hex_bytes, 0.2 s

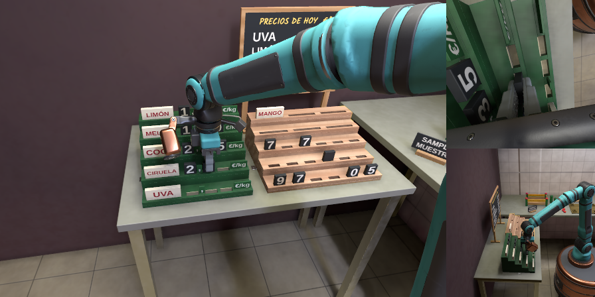R -32 496 637, 0 100 0, 18 -1 -98, 10. Camera 526, 1 57 82, 100 -2 0

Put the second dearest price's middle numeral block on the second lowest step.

7FB8067FB800800800C42
